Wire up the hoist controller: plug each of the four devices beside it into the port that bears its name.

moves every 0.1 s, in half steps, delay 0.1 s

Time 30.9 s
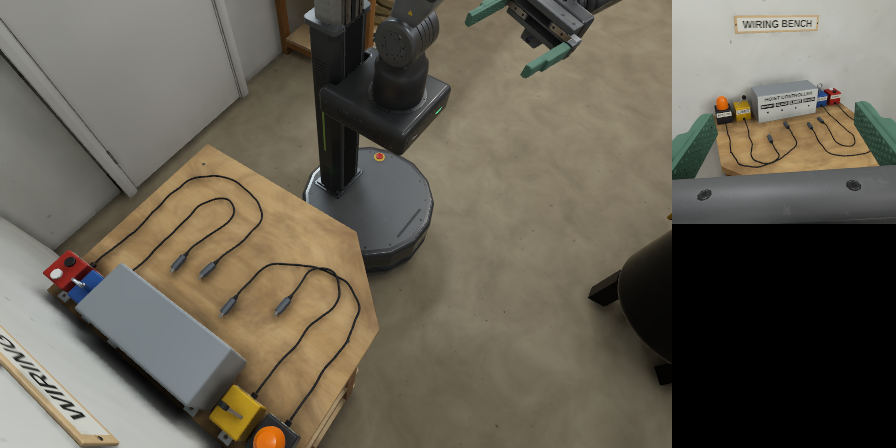C560 R557592377417507444444488582110e547541462

hold
B503501498
B509503491
B519505482
B529508474
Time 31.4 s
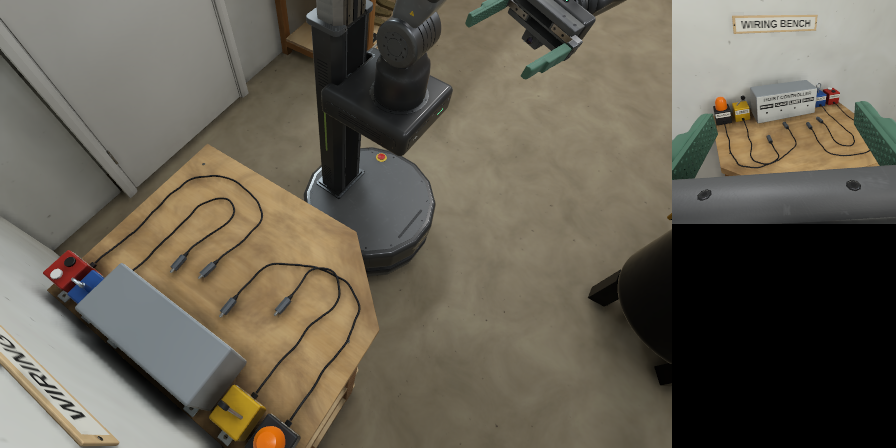C560 R557592376416507446446489583110e551541459

B538510466
B545512459
B552513453
B557514448
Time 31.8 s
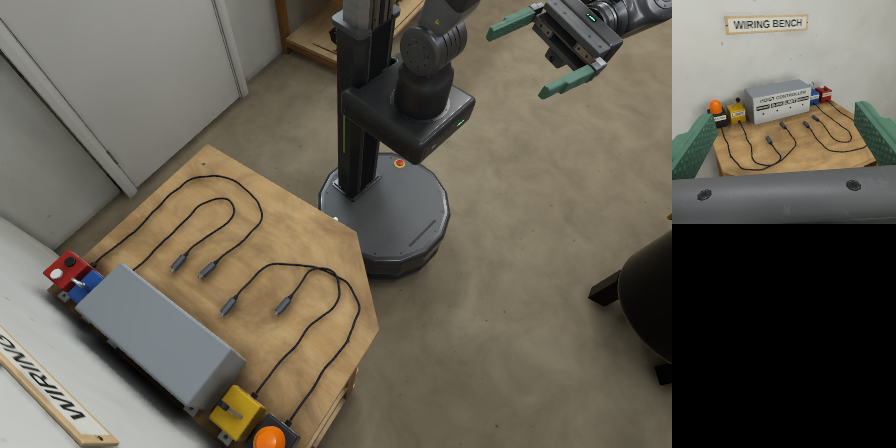C560 R563592364410507457456489589110e566541449

B561515444
R501500498 B564516442
B566516441
B566516441
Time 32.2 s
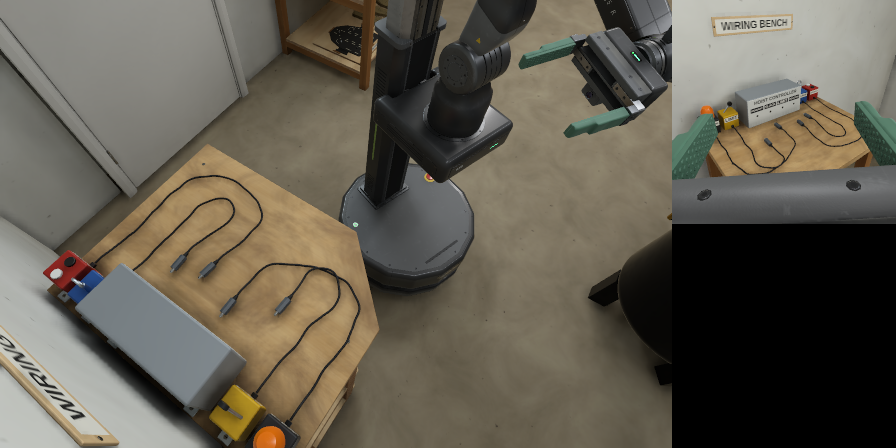C560 R569592347404507473473488595110e587541429

B563515442
B560515445
B556514449
B550513454
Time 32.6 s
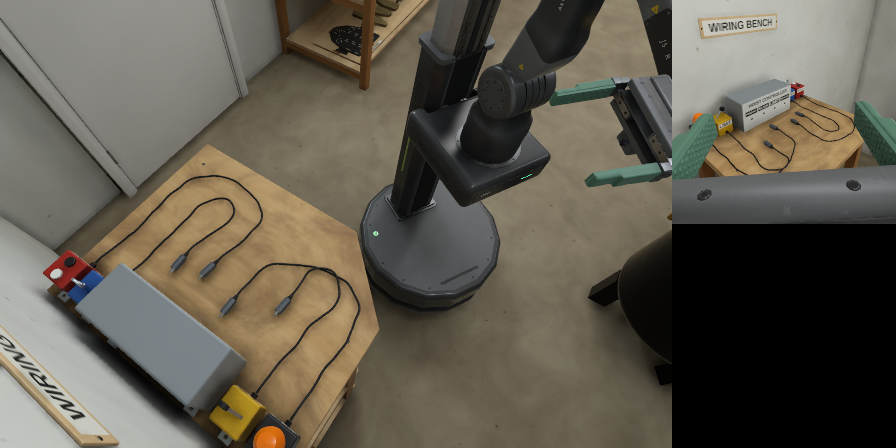C560 R571592329401507490489488599110e603541408

B543511460
B535509468
B526507476
B517505484
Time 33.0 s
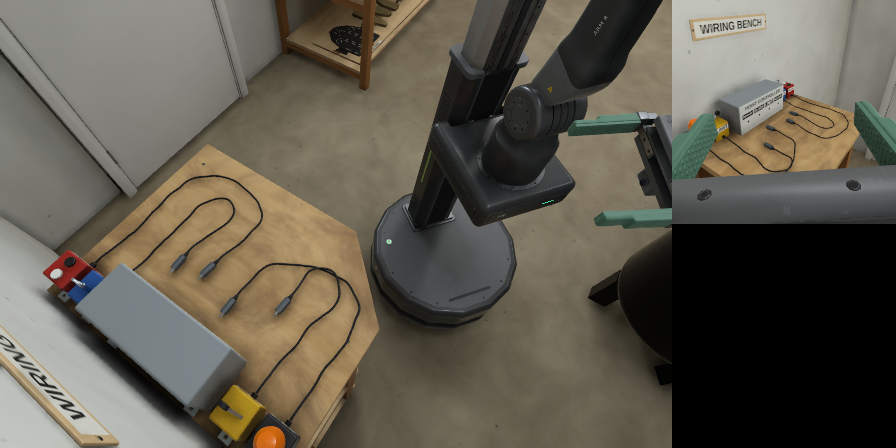C560 R571592319400507500499488599110e610541394

B508502492
hold
hold
hold
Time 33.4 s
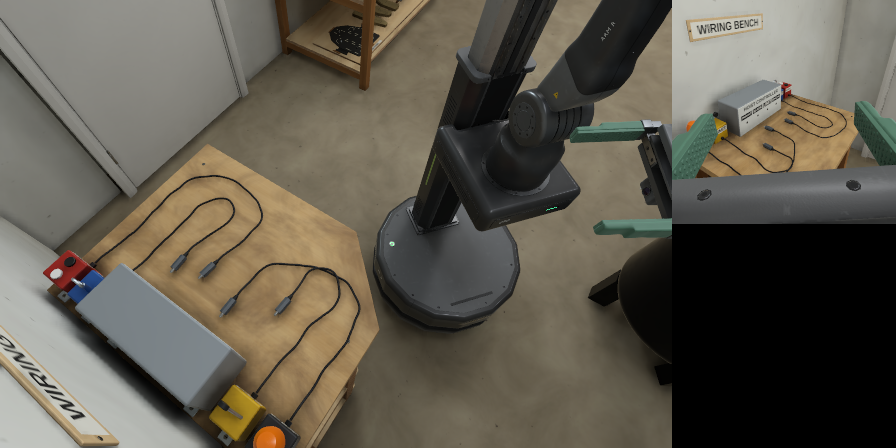C560 R570592318400507501501488599110e611541392

hold
hold
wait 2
R498500499
R496504495501500498500
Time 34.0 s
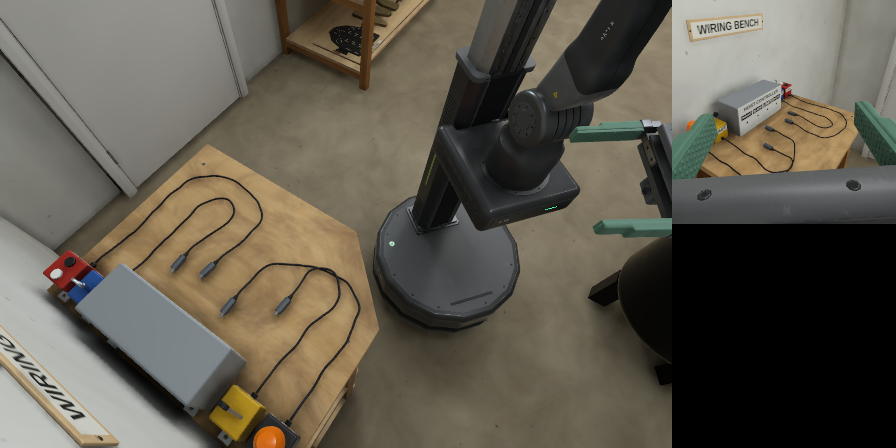C560 R570592318400507501501488599110e611541392

R489508488502498497500
R481514482505498493500
R474520475506498492500
R467524467507496490500
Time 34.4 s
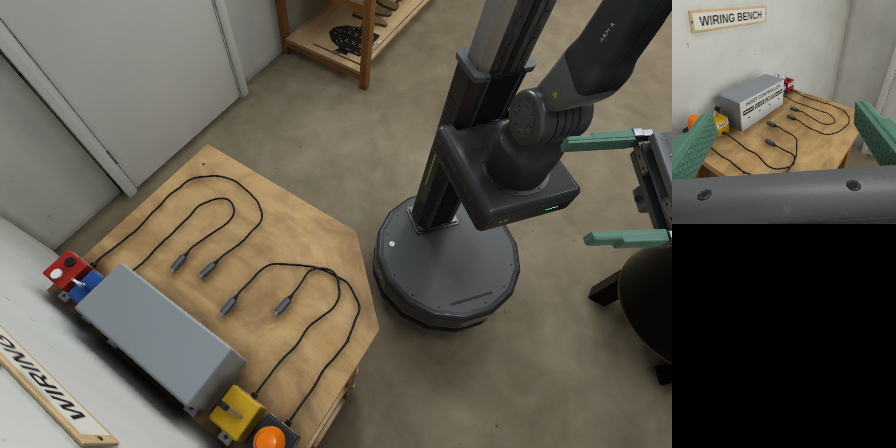C560 R567595314401511501499485599110e611541389

R458530462508494488500
R452536457509492487500
R442540453510492485500
R435544450511490484500
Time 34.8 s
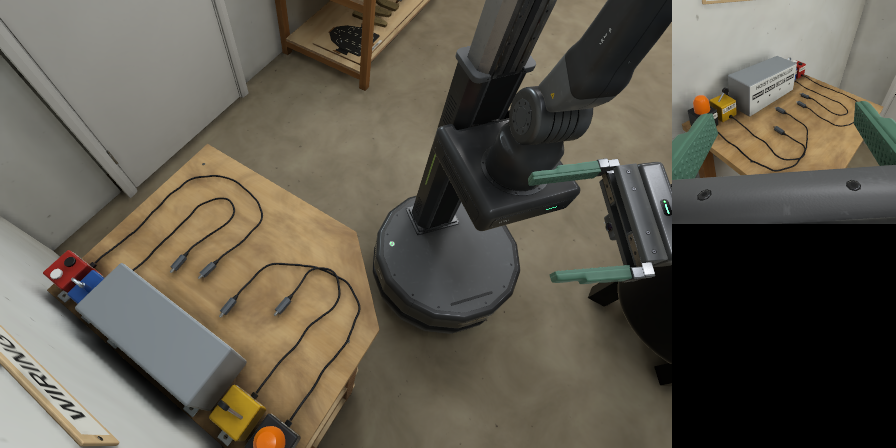C560 R556603304402521497493479597110e610542382

R427548450510490482500
R419552452508488481500
R411556453509486480500
R404558456509486480500
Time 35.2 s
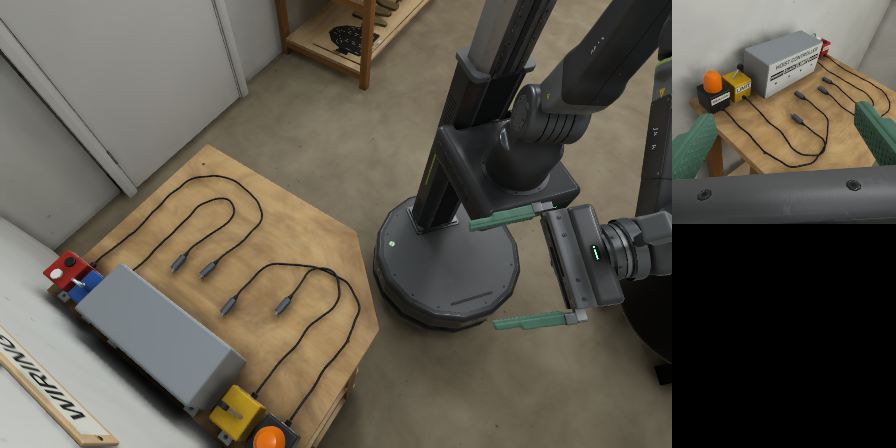C560 R538614293407535491481474595110e605544373

R398560461509484480500
R391562468506482480500
R386560475504482481500
R384560486502482480500
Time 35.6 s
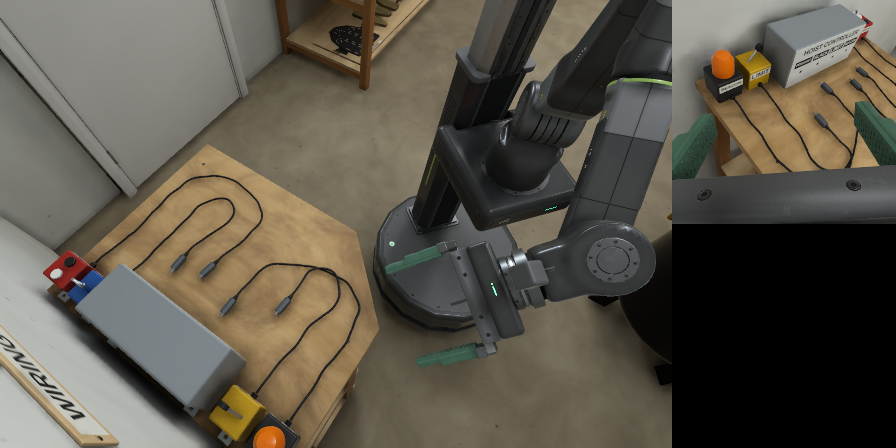C560 R514628286415550483466473590110e594548364

R384558496501480481500
R382556506499478484500
R382552516496480485500
R387548527495480487500
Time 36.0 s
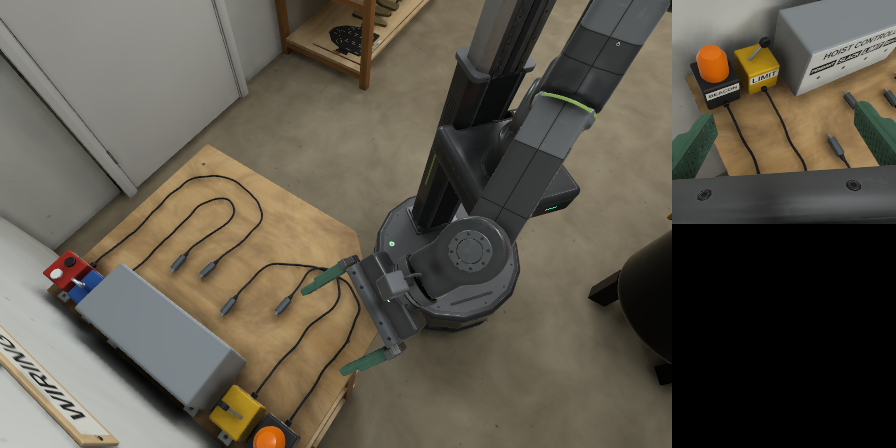C560 R488641287426560471450479584110e578553361

R392544537494480488500
R396540545492480490500
R403536552490480493500
R410530560491482496500
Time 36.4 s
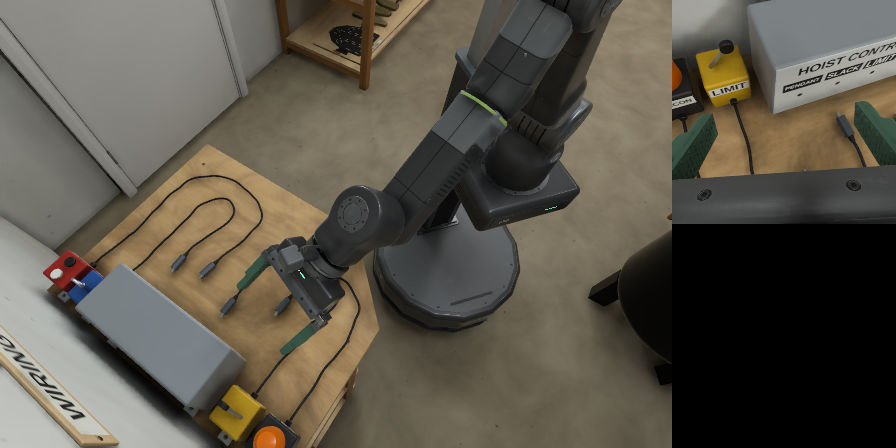C560 R465651296436564457436488576110e561559364

R418524563489484498500
R429520565489486498500
R436518568488486499500
R445514566490488500500
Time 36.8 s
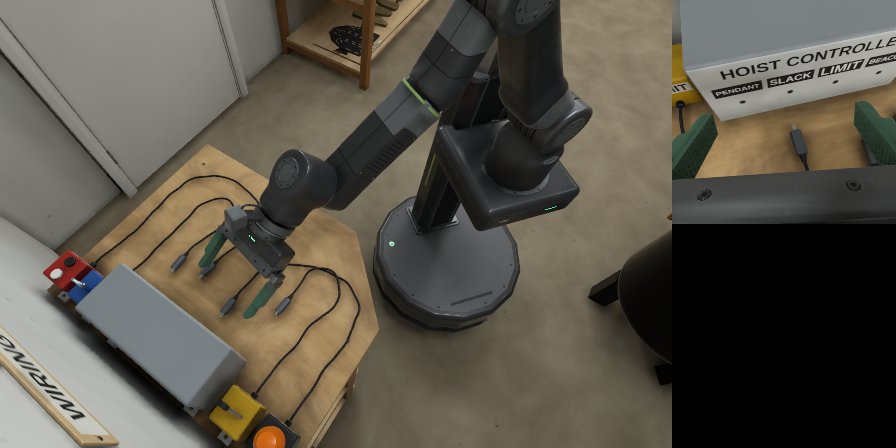C560 R448656310443561445428495569110e547564372

R454512563490490500500
R463510557492490502500
R469506552491492503500
R477506545493494503500
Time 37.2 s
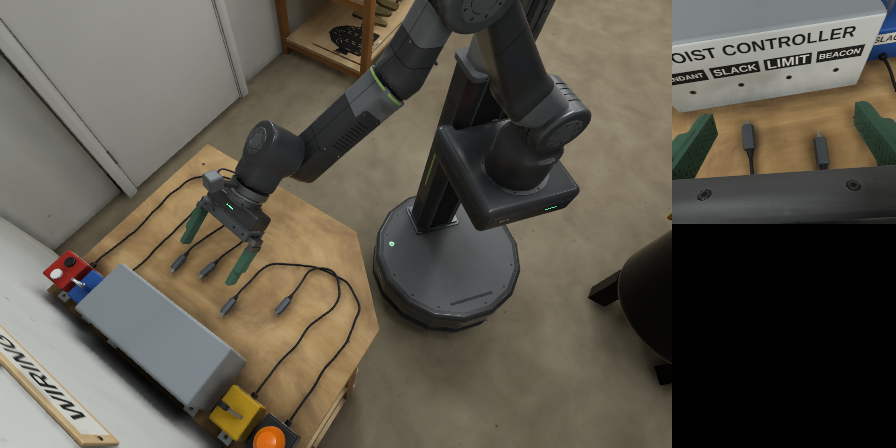C560 R439658323447556437423499564110e539569380

R482502536494496501500
R489502526496496502500
R494502515
hold
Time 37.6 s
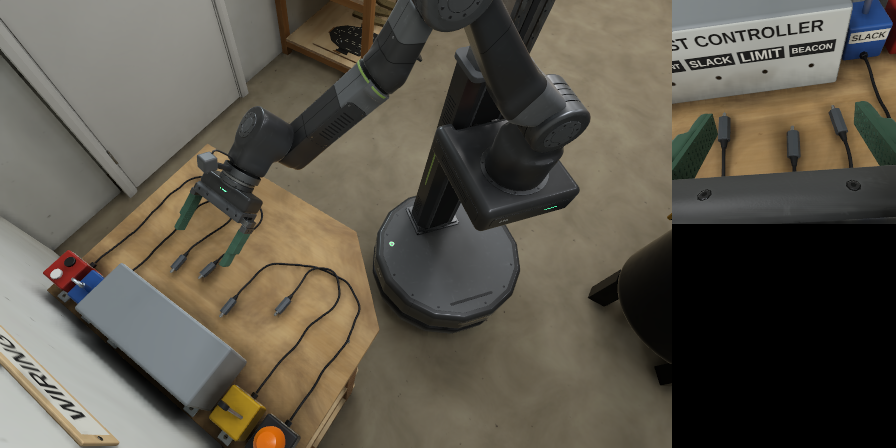C560 R436659329448554433421500561110e536571384

R502498501
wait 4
R504498498
R504496498
hold
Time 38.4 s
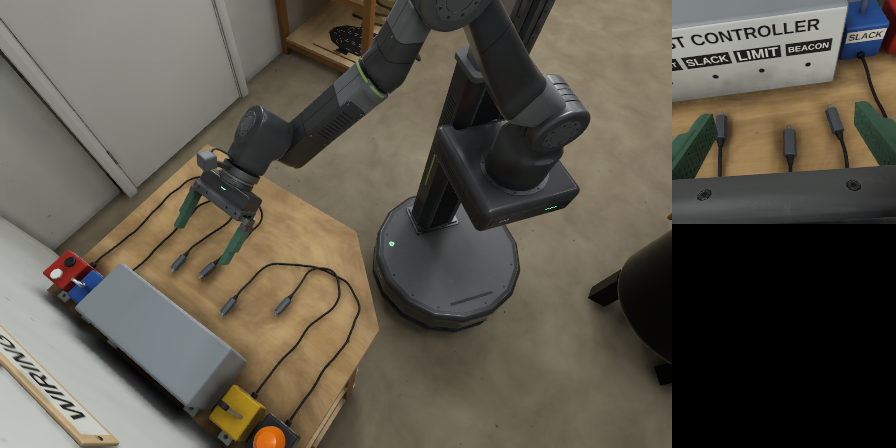C560 R436659330448554434421500561110e536571384

R503498499
hold
hold
R499516497498500499460
R497536493498502499460
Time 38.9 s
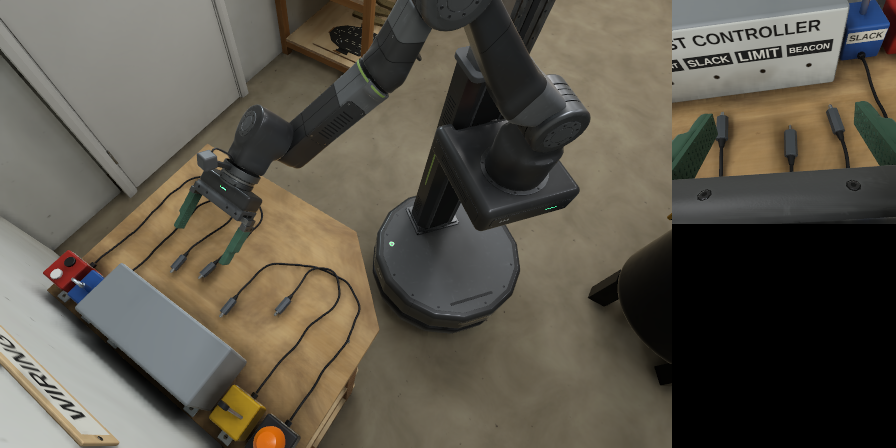C560 R436660329448554433421500561110e535571383

R494544491500502500460
R496544492499502502500
R495542494499502502500
R496544492500502500460
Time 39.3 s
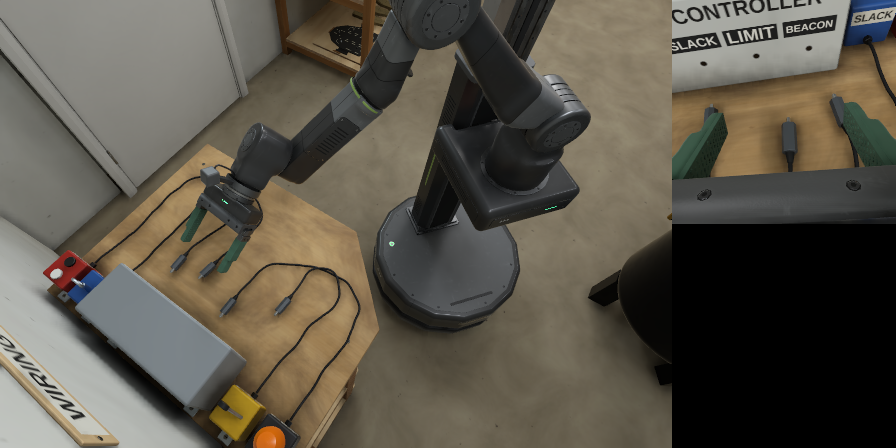C560 R434670328447553434422501563072e530577380

R496540492500502500460
R497538493500502500473
R498534496
R498528496
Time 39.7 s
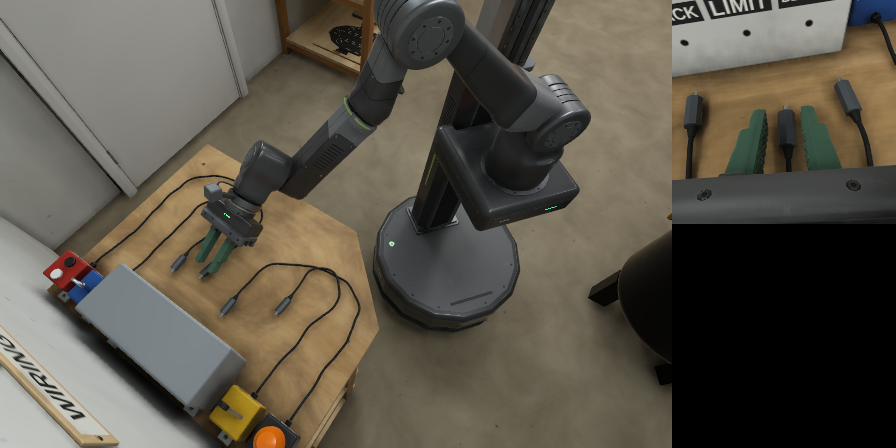C560 R433679326447553434423501563026e526582377

R499516497
hold
R503498499
hold
R503500499502500501474
hold
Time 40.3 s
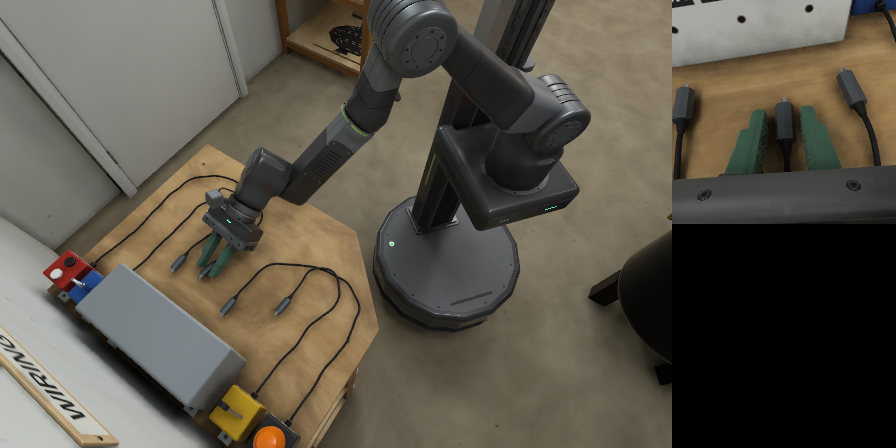C560 R433681326446553434423501564026e525584376

hold
hold
hold
hold
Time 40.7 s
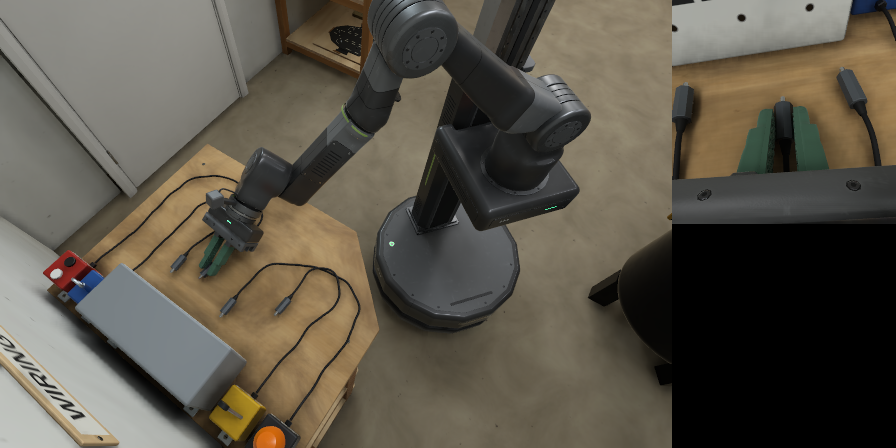C560 R433681326446553435423500563014e525584376

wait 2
R504470498
R511444491
R533444467500498500500
R555464441498494499500
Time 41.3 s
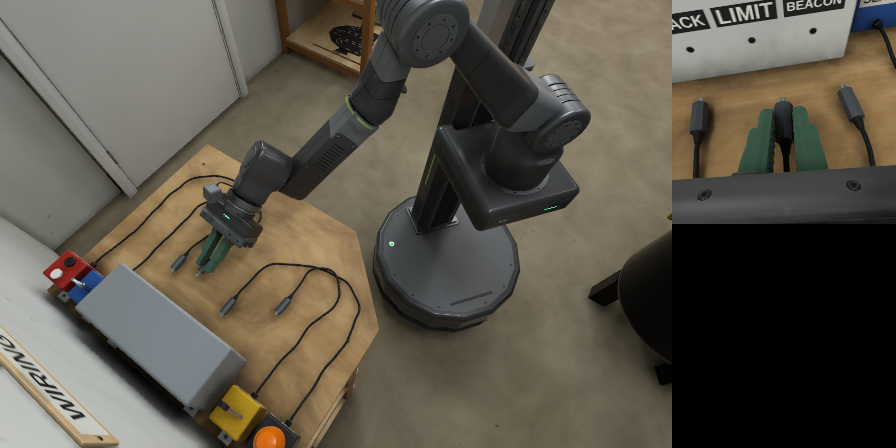C560 R436673323447553434422500563014e530578376

R568482426500492500500
R573494422500492500500
R573498422500494500500
R567500424500494500500
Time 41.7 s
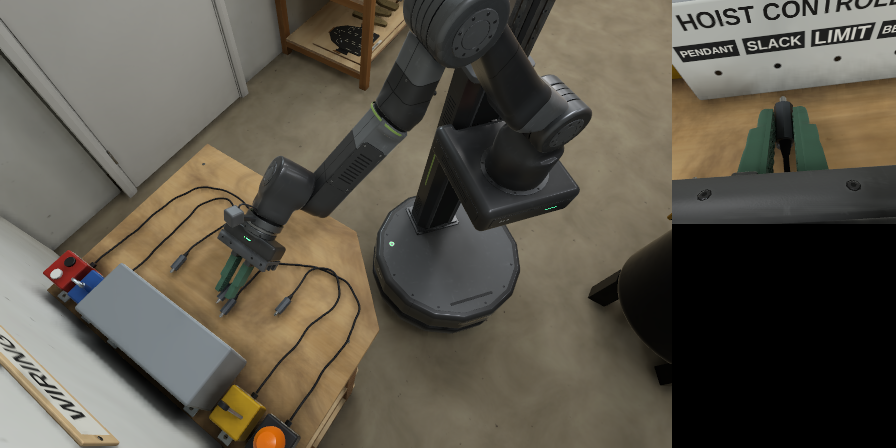C560 R450671306450553431419501559014e539573367

R539504437
R513506453500496500500
R500506476
R500500493
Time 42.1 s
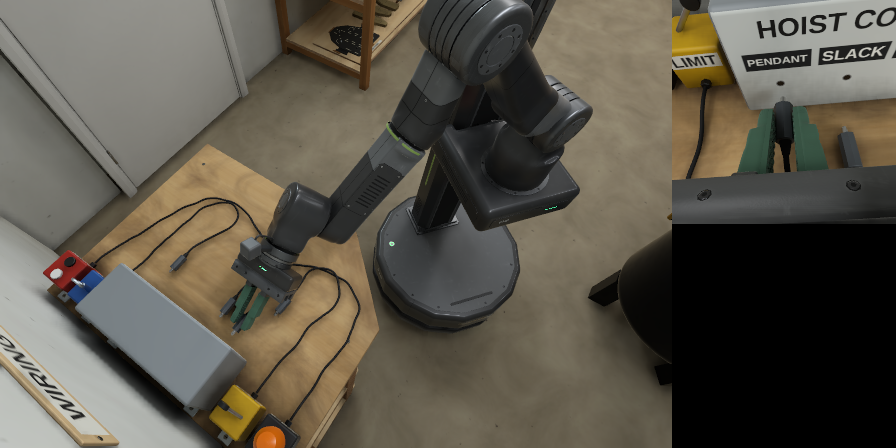C560 R455672295452553430418500557014e541574361

hold
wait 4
R501498503
hold
hold
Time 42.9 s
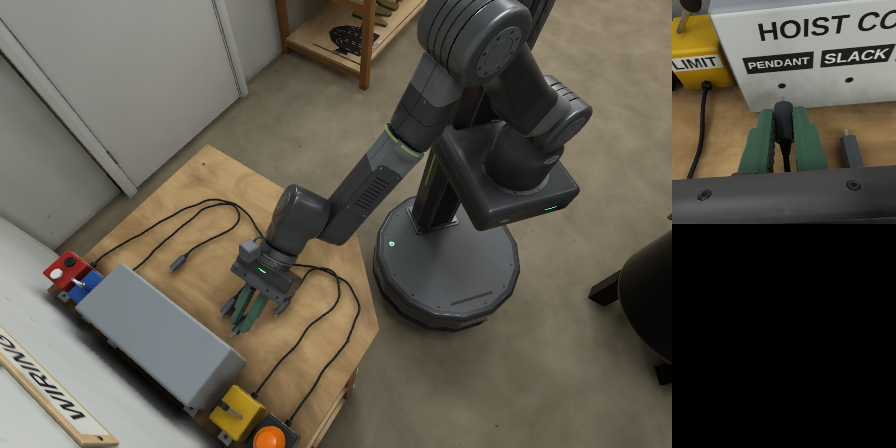C560 R455672296452553430418501557014e541574361

hold
R497500493500502500500
R493500485
R491500484
R491498484
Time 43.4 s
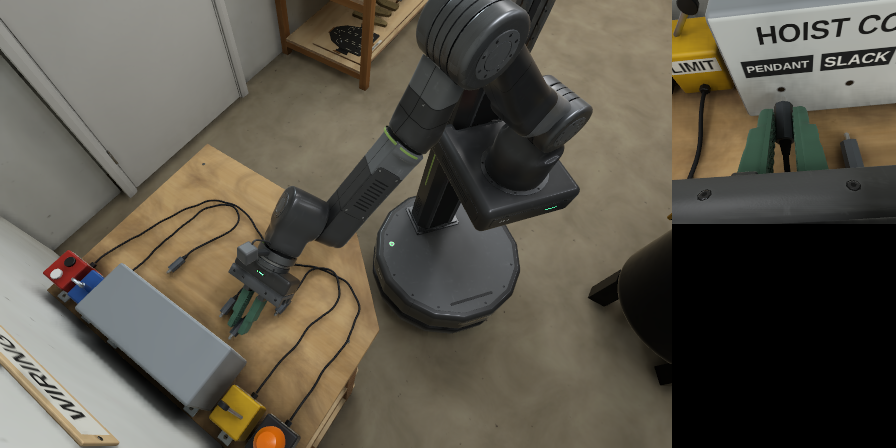C560 R454672294452553430418501557014e540576360

R491498484
R488498482
R484498477
R481498475
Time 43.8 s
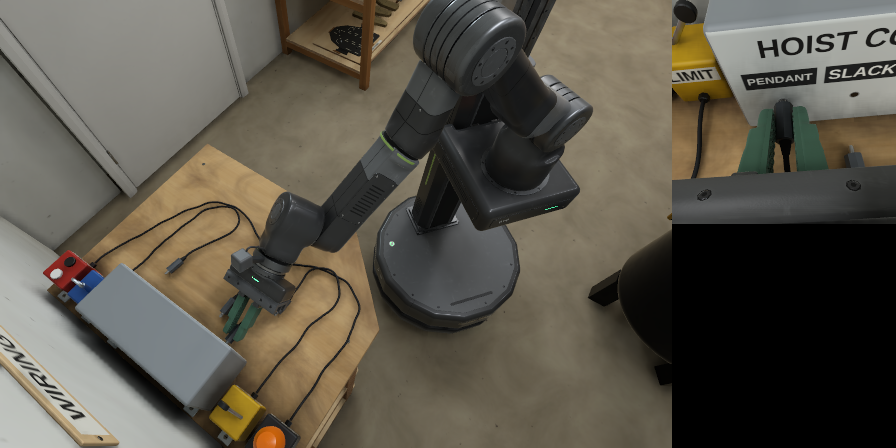C560 R452672292452554431418501557014e539577359

R483498476
R489498485
R494498491
R500498500
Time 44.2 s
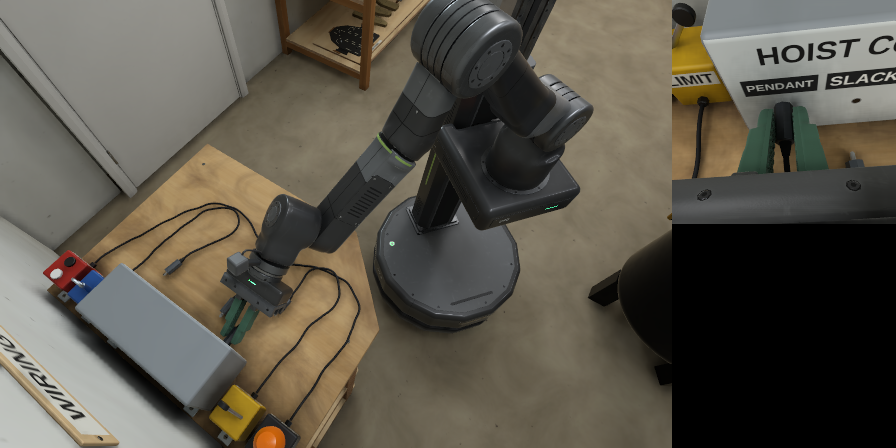C560 R452672291453555431418501557014e539578359

R502498504
R504498505
R504498505
hold
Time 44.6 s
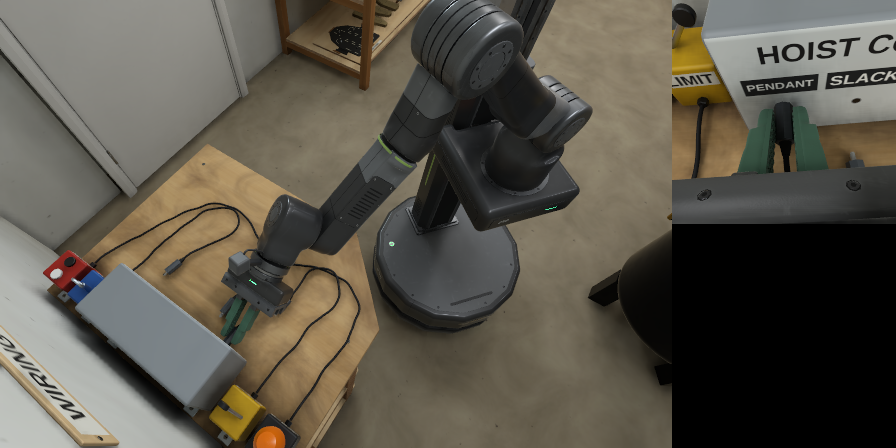C560 R452672291452553430418501557014e539577358

hold
R504498505500500500512
hold
hold
hold
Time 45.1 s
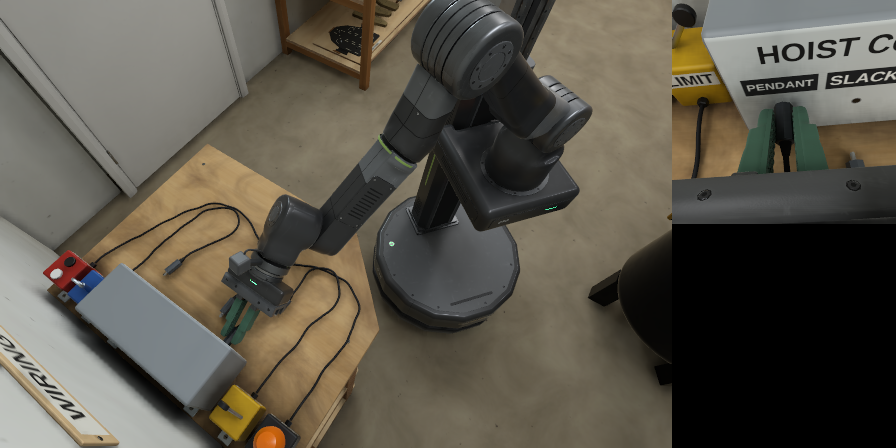C560 R452672291452553430418501557026e539577359

hold
hold
R509474511
R522452525
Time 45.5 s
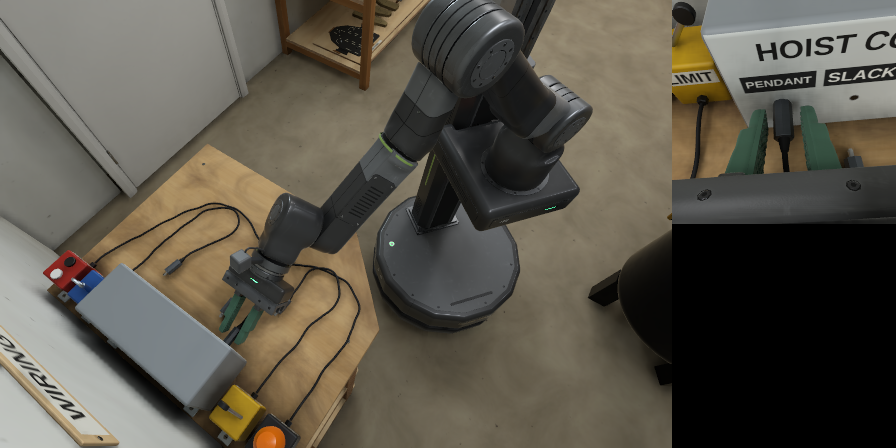C560 R453670292452553430418501557026e540575360

R544454542502502501500
R564474556503504499500
R575490561504506498500
R575502561505506496500
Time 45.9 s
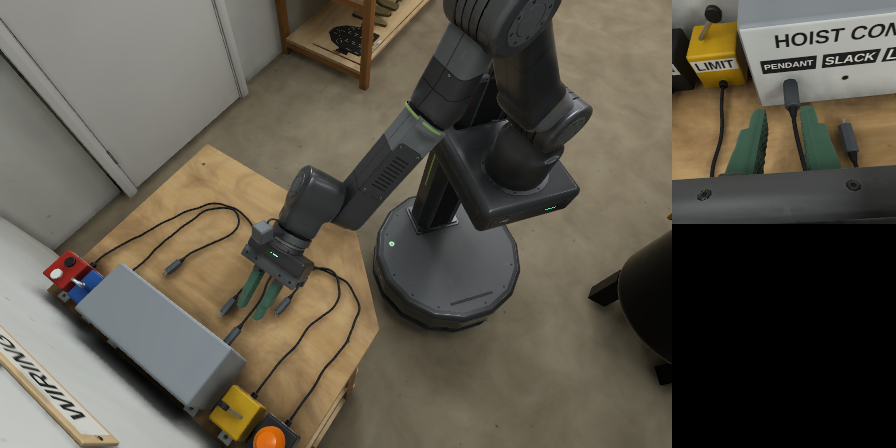C560 R465664303450555433420500559026e551564366

R563506550504504498500
R544504535503502499500
R524504519
hold
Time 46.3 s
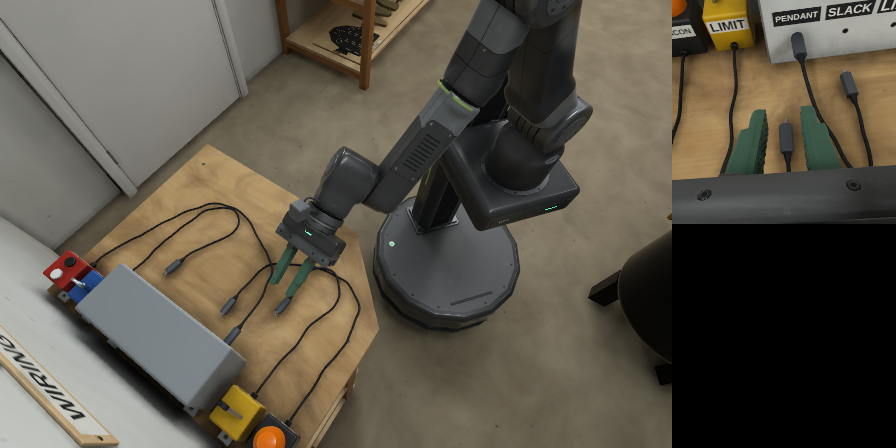C560 R475665311449556435421500561026e557559369

hold
hold
R497520493501500498500
R494542488
R490554486
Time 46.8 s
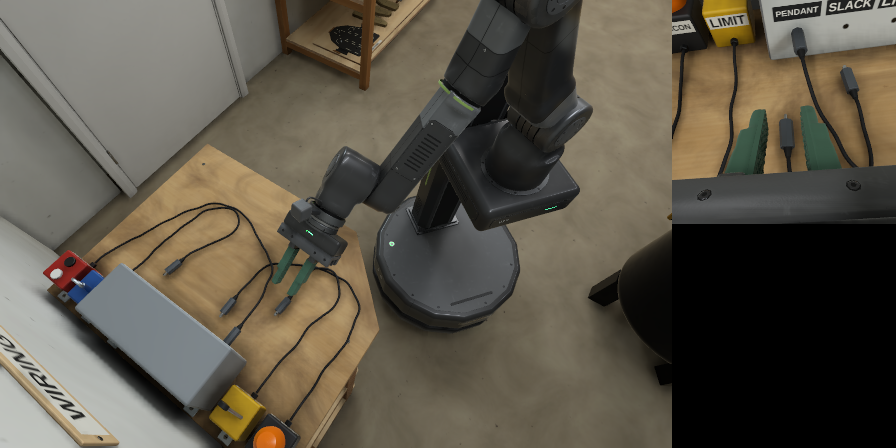C560 R474668310450557435421500561026e554562366

R492556487
R495548489
R497536493
R499520497
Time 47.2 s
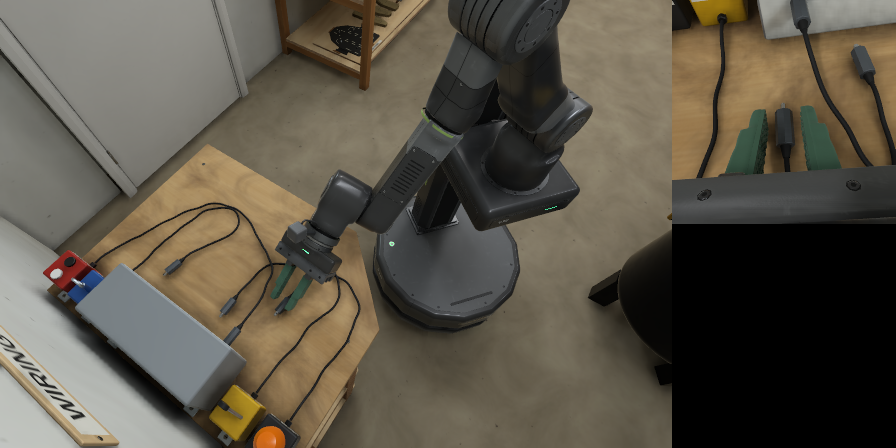C560 R472679308450557435421500561026e547569361

hold
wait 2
R502498501500500500474
hold
hold
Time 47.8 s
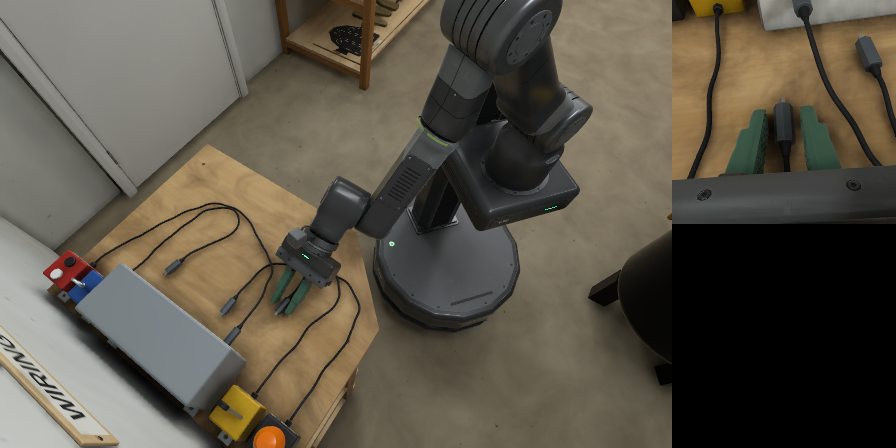C560 R472681308450557435421500561026e547570360

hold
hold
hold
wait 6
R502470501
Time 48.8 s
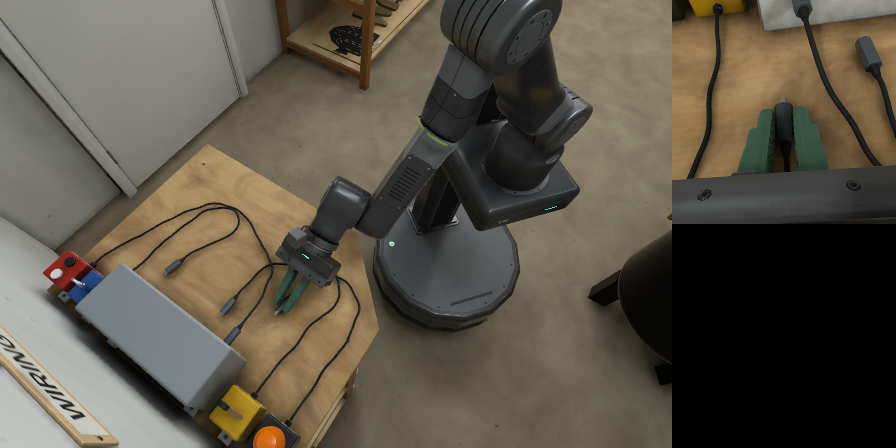C560 R472681308450557435421500561014e547570360

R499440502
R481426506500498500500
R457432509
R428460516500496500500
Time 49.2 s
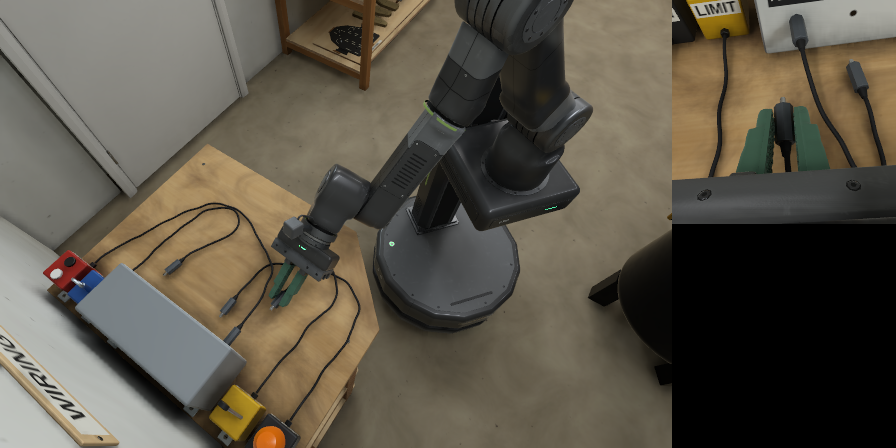C560 R469669308451558435420500560016e550564367

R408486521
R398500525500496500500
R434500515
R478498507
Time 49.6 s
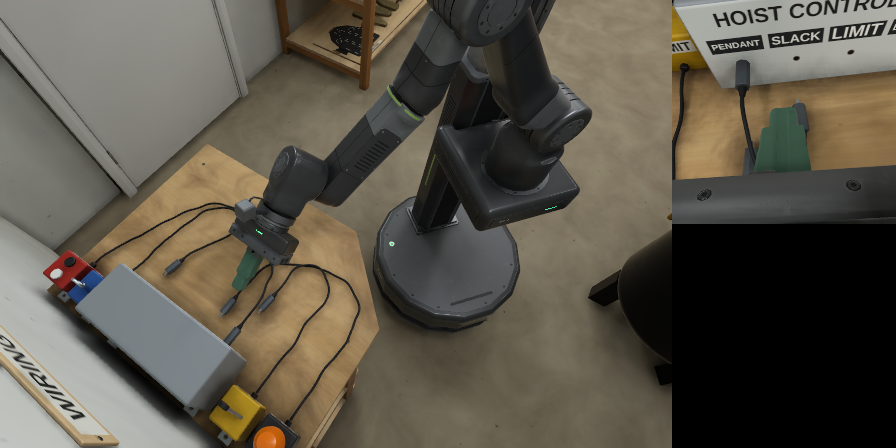C560 R449666313452558434419500559000e539570373

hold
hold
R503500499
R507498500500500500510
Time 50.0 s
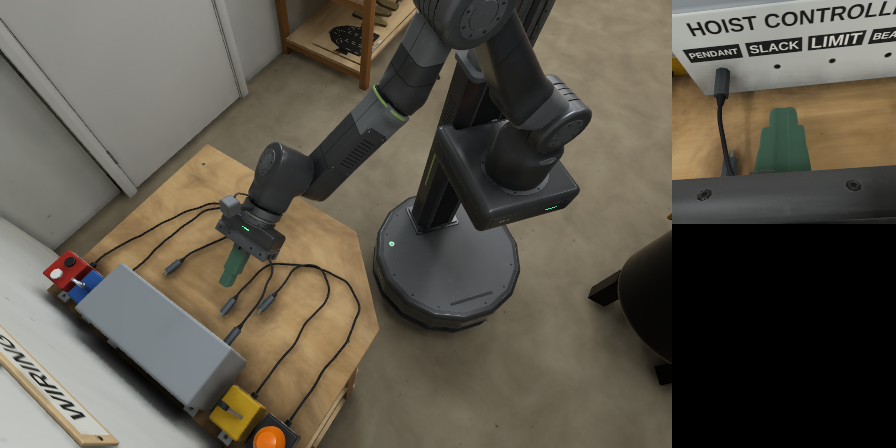C560 R448666313452558434419500558000e539570374

R526496501500500500509
R550496501499500502520
R568496500
R573494499499500502526
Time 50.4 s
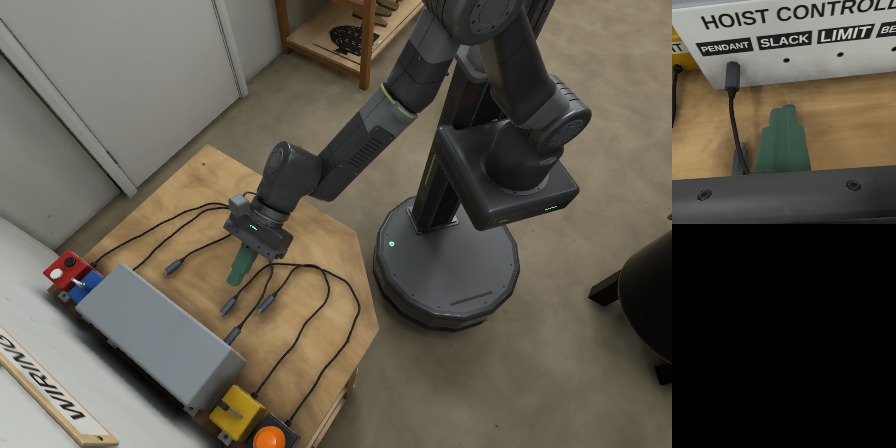C560 R455665313452557433419500558002e545566372

R560494500
R543498501
R522500500
R507500500
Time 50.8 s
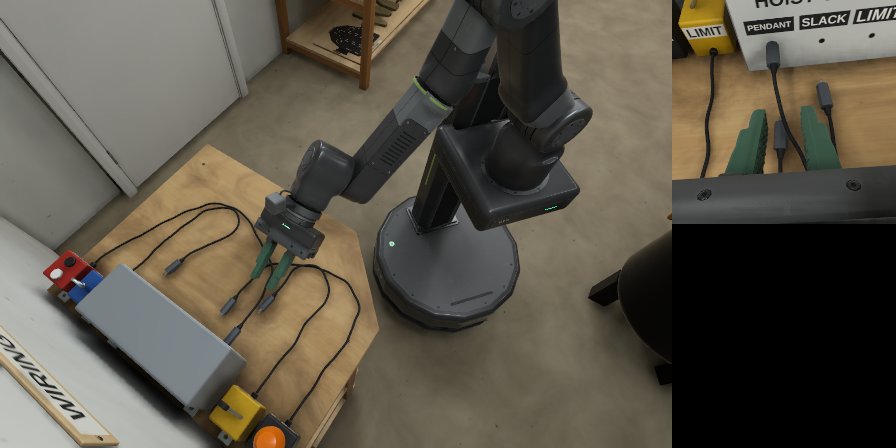C560 R466665313452557433419500558026e550562371

hold
hold
R512506479500504500500
R518516459497508501500
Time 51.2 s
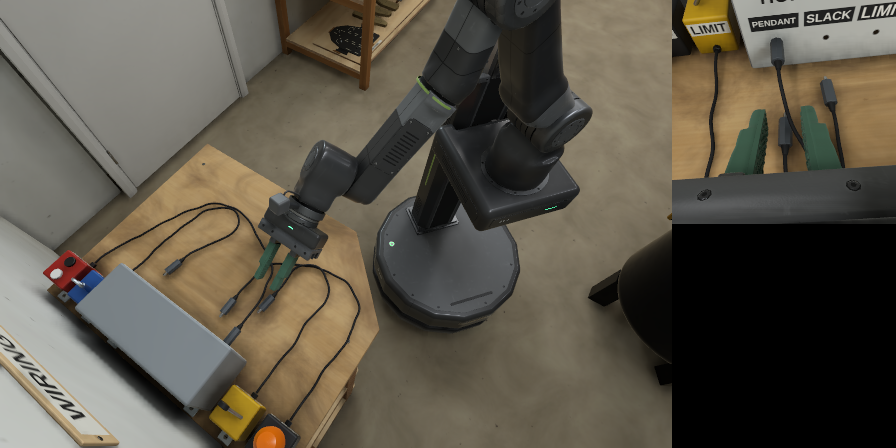C560 R467665312451557434419500559026e551562370

R516528455499508502500
R505536467500506500500
R498540482
R495540494500502500500
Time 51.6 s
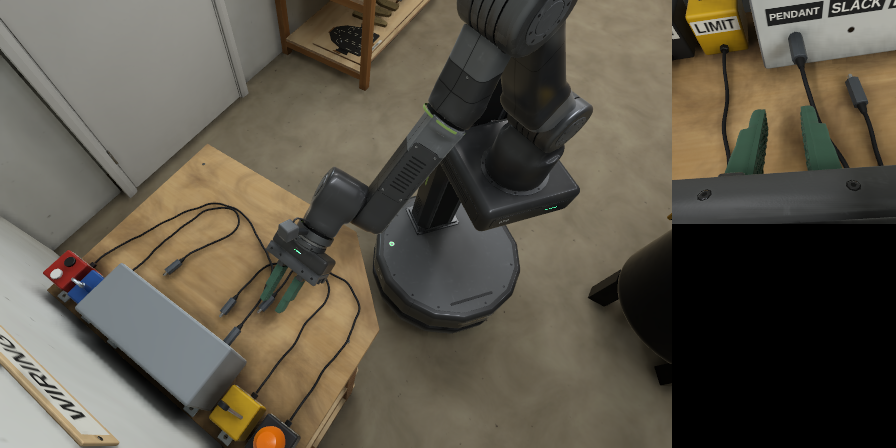C560 R468673304448556435422500563026e550567361

R489526505
R483512515
R481504521
R484508520
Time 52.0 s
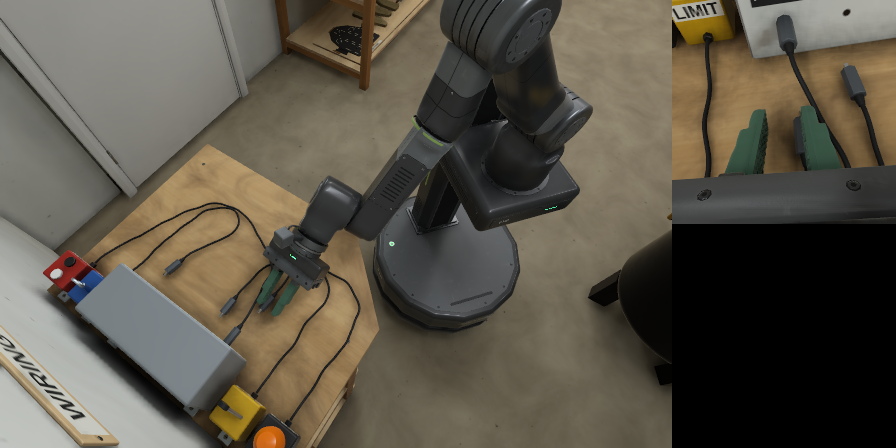C560 R465677307448556436422500563026e546570361

R493516514
R500522510
R505514503
hold
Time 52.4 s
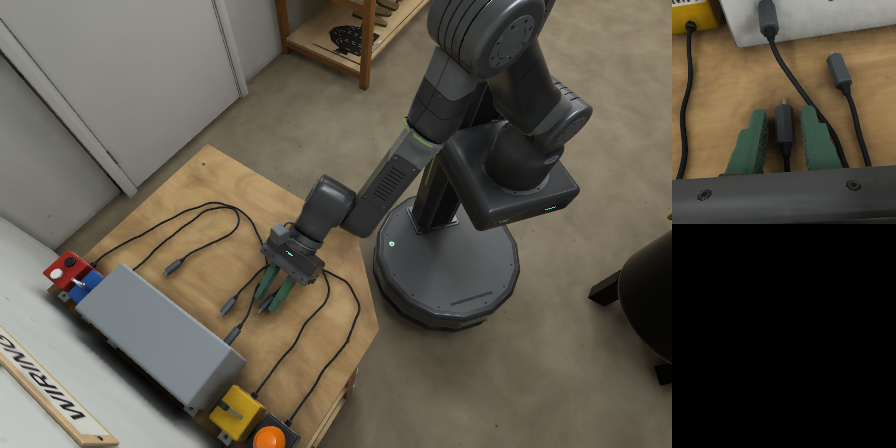C560 R464681309448556436422500563026e543572361

R503500499
hold
R502498501500500500474
R502498501
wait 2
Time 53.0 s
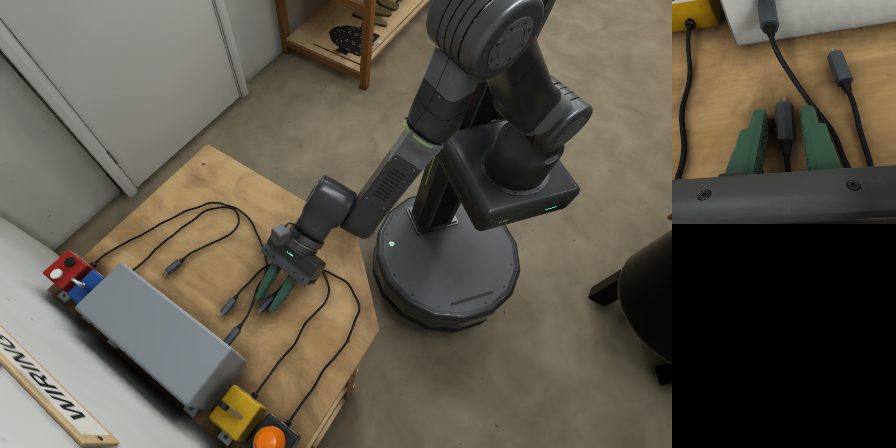C560 R464681309448556436422500563026e543572361

hold
hold
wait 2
R505474503
R504448508
